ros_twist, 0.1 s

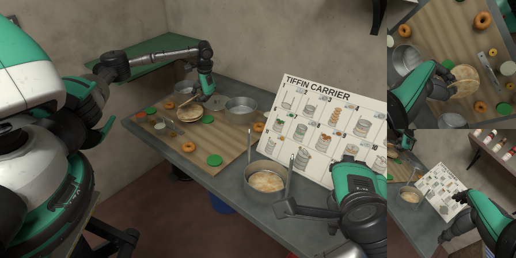R 651 38 278, 8 38 -92, 20 90 39, 96, tips 15 -12 123, 21 106 124, 4 106 125, -13 107 122, -28 104 102. L 274 656 129, -61 35 -71, -62 35 71, 2, tips 15 -37 124, 23 -54 125, 6 -55 124, -10 -40 59, -21 -40 54. Base. Camera 483 -313 706, -19 78 -60, 98 16 -10

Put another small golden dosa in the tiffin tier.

right_twist: {linear: {x: 0.000, y: 0.000, z: 0.000}, angular: {x: 0.00, y: 0.00, z: 0.00}}
right_gripper: {position: 0.096}
right_thumb: {thumb_x: 0.000, thumb_y: 0.000, thumb_z: 0.000}
right_index: {index_x: 0.000, index_y: 0.000, index_z: 0.000}
right_middle: {middle_x: 0.000, middle_y: 0.000, middle_z: 0.000}
right_ring: {ring_x: 0.000, ring_y: 0.000, ring_z: 0.000}
right_little: {little_x: 0.000, little_y: 0.000, little_z: 0.000}
left_twist: {linear: {x: 0.000, y: 0.000, z: 0.000}, angular: {x: 0.00, y: 0.00, z: 0.00}}
left_gripper: {position: 0.000}
left_thumb: {thumb_x: 0.000, thumb_y: 0.000, thumb_z: 0.000}
left_index: {index_x: 0.000, index_y: 0.000, index_z: 0.000}
left_middle: {middle_x: 0.000, middle_y: 0.000, middle_z: 0.000}
left_ring: {ring_x: 0.000, ring_y: 0.000, ring_z: 0.000}
left_little: {little_x: -0.005, little_y: -0.012, little_z: -0.011}
cmd_vel: {linear: {x: 0.000, y: 0.000}, angular: {z: 0.00}}
